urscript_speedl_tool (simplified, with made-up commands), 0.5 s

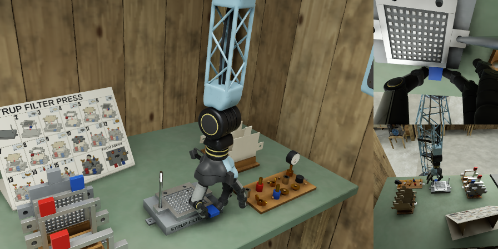R 104 586 740, 2 100 1, 81 -2 59, 29, tips 0 -28 175, 30 95 176, 0 24 178, -30 94 176. Base. Camera 1481, 2 40 91, 100 -6 0

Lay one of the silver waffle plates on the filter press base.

speedl(in_tool([0.000, 0.002, -0.078, 0.00, 0.00, 0.00]), a=5)
rq_move(178)
set_thumb([0.000, -0.020, 0.001])
set_index([0.000, 0.039, -0.022])
set_middle([0.000, 0.022, 0.001])
set_ring([0.000, 0.033, -0.018])
set_base([0.000, 0.000, 0.000])
